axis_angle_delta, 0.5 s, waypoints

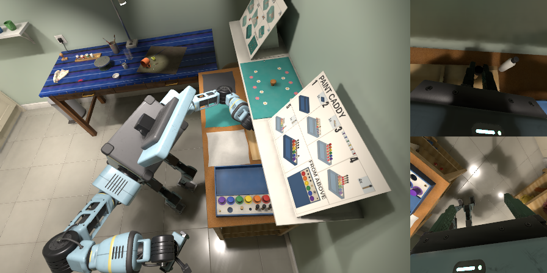R 469 -334 233, 0 0 -100, 0 -100 0, 110. L 622 417 111, 69 31 -65, 39 -92 -3, 17. Base. Camera 672 -261 1127, -35 41 -84, 87 48 -12

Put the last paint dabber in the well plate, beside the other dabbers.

left position: -0.1 -0.8 1.9; rotation: 0.09 0.01 -1.00 0.8; gripper: 1.2
base: 0.0 0.0 0.0
